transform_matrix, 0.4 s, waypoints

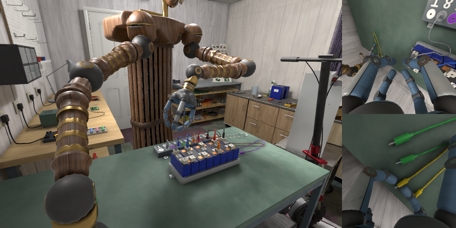R 584 -834 0, 0 0 -100, 21 98 0, 23, tips 0 -21 163, 146 0 157, 0 21 162, -146 0 157. L 422 -354 227, 7 -59 -81, -58 63 -51, 30, tips 0 25 179, 25 0 179, 0 -25 178, -25 0 179. Base. Camera 876 -892 529, -62 71 -33, 75 66 1
right matrix: -0.977 0.214 0.001 0.584 0.214 0.977 -0.002 -0.834 -0.001 -0.002 -1.000 0.000; gripper: 0.023; thumb: 0.000 -0.021 0.163; index: 0.146 0.000 0.157; middle: 0.000 0.021 0.162; ring: -0.146 0.000 0.157
left matrix: -0.813 -0.579 0.068 0.422 -0.501 0.635 -0.588 -0.354 0.297 -0.512 -0.806 0.227; gripper: 0.030; thumb: 0.000 0.025 0.179; index: 0.025 0.000 0.179; middle: 0.000 -0.025 0.178; ring: -0.025 0.000 0.179
base: 0.000 0.000 0.000

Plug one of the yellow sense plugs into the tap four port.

right matrix: -0.977 0.214 0.001 0.584 0.214 0.977 0.000 -0.833 -0.001 0.000 -1.000 -0.001; gripper: 0.026; thumb: 0.000 -0.023 0.164; middle: 0.001 0.024 0.164; ring: -0.145 0.000 0.158
left matrix: -0.639 -0.764 0.085 0.411 -0.586 0.413 -0.697 -0.463 0.498 -0.496 -0.712 0.208; thumb: 0.000 0.024 0.179; middle: 0.000 -0.025 0.179
